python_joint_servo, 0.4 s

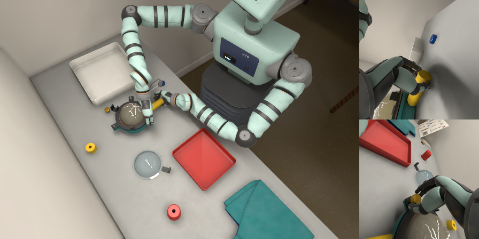R joints 88 70 -84 109 93 -45 26, 526 -149 88, -1 -1 -100, 66 76 -1, 30, tips 14 18 104, 18 61 106, 3 61 105. L joints 72 16 -77 95 43 -34 12, 405 -215 20, 36 -38 -85, 17 92 -35, 25, tips 14 -19 104, 20 -57 105, 2 -57 105. Torso joints 196. Base. Camera 810 274 979, -36 -32 -88, -67 74 1
right.servo_j([1.536, 1.217, -1.465, 1.911, 1.627, -0.787, 0.461])
right.gripper.move(0.030)
right.move_thumb(0.014, 0.018, 0.104)
right.move_index(0.018, 0.061, 0.106)
right.move_middle(0.003, 0.061, 0.105)
left.servo_j([1.248, 0.276, -1.338, 1.650, 0.749, -0.587, 0.213])
left.gripper.move(0.025)
left.move_thumb(0.014, -0.019, 0.104)
left.move_index(0.020, -0.057, 0.105)
left.move_middle(0.002, -0.057, 0.105)
torso.move(0.196)
base.move(0.000, 0.000, 0.000)

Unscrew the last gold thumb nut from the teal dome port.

right.servo_j([1.615, 1.110, -1.520, 2.059, 1.260, -1.350, 1.854])
right.gripper.move(0.033)
right.move_thumb(0.013, 0.017, 0.104)
right.move_index(0.018, 0.062, 0.106)
left.servo_j([1.254, 0.279, -1.340, 1.653, 0.755, -0.584, 0.211])
left.gripper.move(0.010)
left.move_thumb(0.020, -0.071, 0.067)
left.move_index(0.015, -0.021, 0.085)
left.move_middle(0.004, -0.036, 0.095)
